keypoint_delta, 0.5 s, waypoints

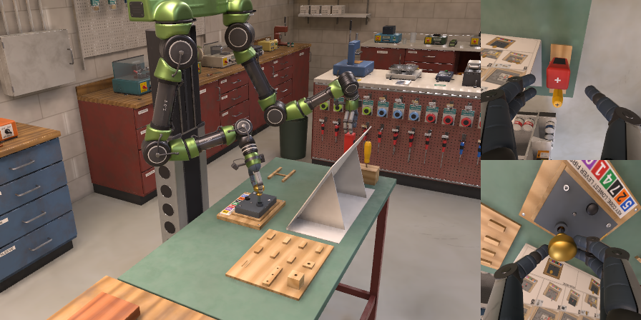R 53 764 1586, 19 98 4, -21 0 98, 34, tips 0 -25 145, 12 27 147, -12 26 146. L 498 647 1953, 3 100 -1, 50 -1 86, 76, tips 0 47 145, 12 -46 146, -12 -46 146. Base. Camera 1760, -1 38 93, 100 3 0

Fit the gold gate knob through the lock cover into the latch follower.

R500518500496499515503499486t500522492i500481494m500481494 L500500500502500504497500496t500500500i500500500m500499500 B500500500
